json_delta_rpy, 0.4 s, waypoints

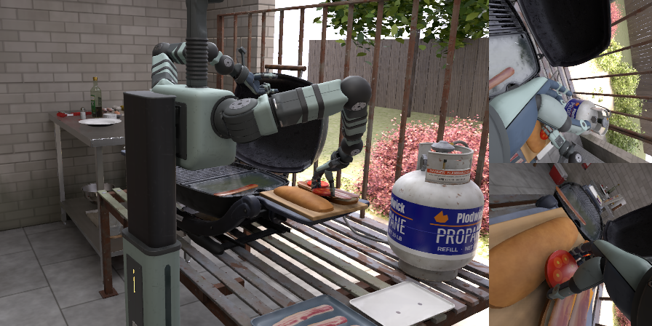R 474 -145 313, 0 1 -100, 0 100 1, 73, tips 12 -4 105, 18 80 106, 3 81 105, -10 76 102. L 466 116 658, 68 -73 1, -48 -43 77, 39, tips 12 -4 104, 13 -74 105, 6 -37 62, -8 -34 55. Base. Camera -683 -1174 772, 60 76 -24, 79 -61 2

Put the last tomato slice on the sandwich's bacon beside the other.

{"right": {"position": {"x": 9.4, "y": -1.0, "z": 11.2}, "rotation": {"roll": 0.0, "pitch": 0.1, "yaw": -7.5}, "grip": 0.72, "thumb": {"thumb_x": -0.5, "thumb_y": 5.5, "thumb_z": 1.0}, "index": {"index_x": 0.0, "index_y": -3.0, "index_z": 0.5}, "middle": {"middle_x": 0.0, "middle_y": -1.8, "middle_z": 0.0}, "ring": {"ring_x": 0.1, "ring_y": -0.4, "ring_z": 0.1}}, "left": {"position": {"x": -0.1, "y": 0.1, "z": 0.1}, "thumb": {"thumb_x": -0.2, "thumb_y": 0.3, "thumb_z": 0.5}, "index": {"index_x": -0.1, "index_y": -0.5, "index_z": -0.4}, "middle": {"middle_x": 0.0, "middle_y": -0.1, "middle_z": -0.6}, "ring": {"ring_x": 0.0, "ring_y": 0.0, "ring_z": 0.1}}, "base": {"forward": 0.1, "left": 0.2, "turn_left": 0.0}}
